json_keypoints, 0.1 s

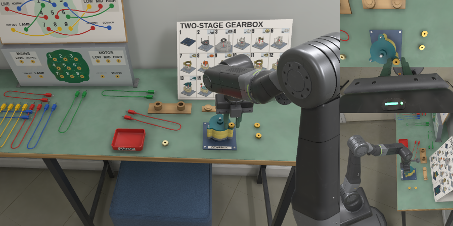R 526 12 91, 0 0 -100, -30 -95 0, 26. Base. Camera -88 352 861, 68 -15 -71, -29 -95 -8
{"arm": {"points": [525.8, 11.7, 211.0, 532.8, 34.0, 91.1, 519.0, -10.2, 91.0]}, "base": [0.0, 0.0, 0.000]}

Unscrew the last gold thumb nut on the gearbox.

{"arm": {"points": [526.0, 11.8, 211.2, 537.6, 32.0, 91.2, 514.5, -8.1, 91.2]}}
